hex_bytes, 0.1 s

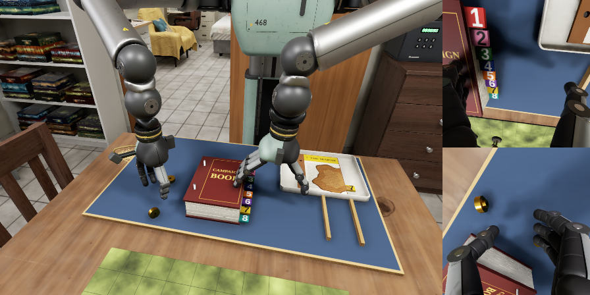R -168 450 523, 0 100 -1, -55 0 84, 53, tips 0 -36 145, 23 34 146, 0 34 146, -23 34 146. L 121 434 503, -8 100 1, 97 9 -21, 126, tips 0 85 139, 23 -84 141, 0 -84 141, -23 -84 141. Base. Camera 506, 0 54 84, 100 1 0

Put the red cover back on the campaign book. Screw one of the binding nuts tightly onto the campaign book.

8317C97E77FF7FC7C692B800800800800800800800800800800800800800800800800800800000800800800800810804800800800800800800800800800
